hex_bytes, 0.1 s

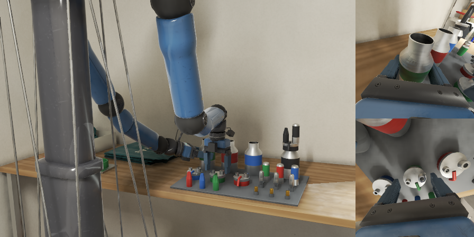R 146 439 1413, 0 100 0, 81 0 -58, 80. L 121 422 1585, 94 26 24, 24 0 -97, 71. Base. Camera 1338, 0 16 99, 100 3 0

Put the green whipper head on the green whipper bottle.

7FE8008588008008002628008008008008008005C9800800800
